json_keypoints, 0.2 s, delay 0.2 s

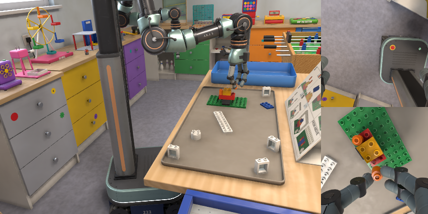R 425 -321 861, 0 0 -100, 78 62 0, 11, tips 0 -9 146, 12 16 145, -12 22 147. L 242 280 863, 0 0 -100, 0 -100 0, 126, tips 0 75 145, 12 -74 147, -12 -74 147. Base. Camera 108 -1280 1222, 1 91 -42, 100 -4 -6
{"right": {"points": [424.5, -320.6, 980.8, 412.2, -330.3, 860.8, 436.8, -310.8, 860.8], "thumb": [0.0, -9.4, 145.7], "index": [11.5, 16.1, 145.3], "middle": [-11.5, 22.1, 146.7]}, "left": {"points": [241.8, 280.2, 982.7, 242.2, 207.0, 862.8, 242.1, 353.1, 862.6], "thumb": [0.0, 75.1, 145.4], "index": [11.5, -74.1, 146.5], "middle": [-11.5, -74.1, 146.5]}, "base": [0.0, 0.0, 0.000]}

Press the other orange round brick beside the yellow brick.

{"right": {"points": [421.3, -319.6, 962.4, 412.8, -327.1, 842.5, 428.4, -314.5, 842.3], "thumb": [0.0, -2.4, 143.0], "index": [11.5, 6.0, 141.4], "middle": [-11.5, 22.8, 146.6]}, "left": {"points": [241.9, 280.7, 982.6, 242.1, 207.2, 862.9, 242.1, 353.3, 862.4]}, "base": [0.0, 0.2, 0.000]}
